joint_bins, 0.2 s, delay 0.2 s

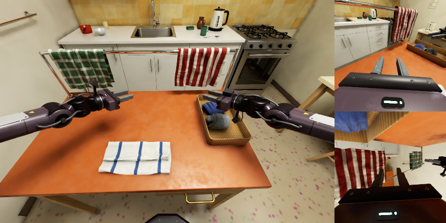R joints 96 70 -119 102 7 12 -96, 631 -197 1015, 69 68 -26, -70 72 0, 36. L joints 98 68 -121 102 8 12 -95, 633 190 1014, 68 -69 -26, -71 -70 1, 36. Torso joints 699. Base. Head 0 46. Camera 136 1 1412, 69 0 -72, 0 -100 0

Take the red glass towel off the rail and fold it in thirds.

128 128 128 129 128 127 128 83 128 129 128 128 128 128 128 83 128 141 90 127 128 128
